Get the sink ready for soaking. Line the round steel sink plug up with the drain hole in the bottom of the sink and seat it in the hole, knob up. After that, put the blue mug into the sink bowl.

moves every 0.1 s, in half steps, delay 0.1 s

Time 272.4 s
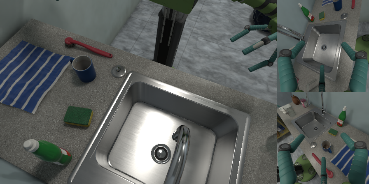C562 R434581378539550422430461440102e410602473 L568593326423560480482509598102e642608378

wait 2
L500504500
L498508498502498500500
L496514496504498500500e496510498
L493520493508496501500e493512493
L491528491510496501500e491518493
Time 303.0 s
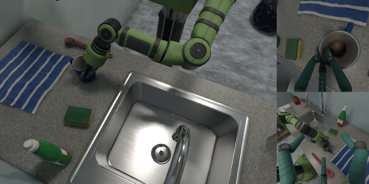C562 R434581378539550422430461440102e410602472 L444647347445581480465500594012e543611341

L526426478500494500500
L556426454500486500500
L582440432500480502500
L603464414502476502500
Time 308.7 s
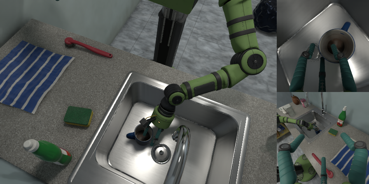C562 R434581378539550422430461440102e410602472 L513685294468581451417500555051e597623343

L532396549500500500514
L529382544
L521372534500500500530e535442489
L514368523
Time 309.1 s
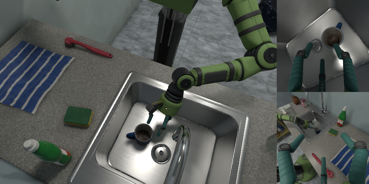C562 R434581378539550422430461440102e410602472 L518667301467581451416500555076e605615343

L507372513500500498522
L504382506
L500402500502500498508
L500428500502500500500
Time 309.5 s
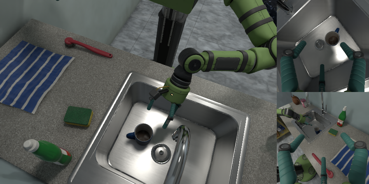C562 R434581378539550422430461440102e410602473 L519647303468581451416500555101e607607340

L500456500
L500478500
hold
hold
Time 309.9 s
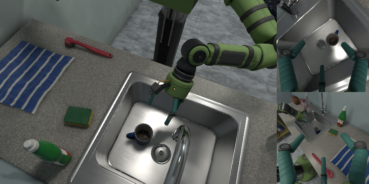C562 R434581378539550422430461440102e410602473 L519642303468581451416500555101e607605339

hold
hold
hold
L500502500
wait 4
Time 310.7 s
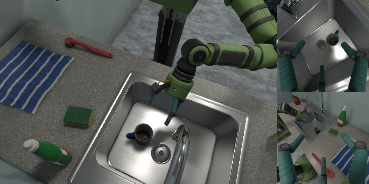C562 R434581378539550422430461440102e410601473 L519642303468581451416500555101e607605339

hold
hold
hold
hold
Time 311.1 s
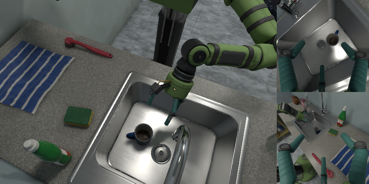C562 R434581378539550422430461440102e410601473 L519642303468581451416500555101e607605339

hold
hold
hold
hold
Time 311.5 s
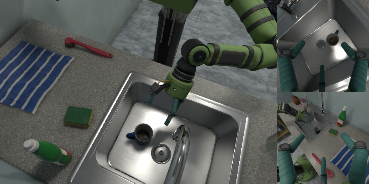C562 R434581378539550422430461440102e410602473 L519642303468581451416500555101e607605339

done
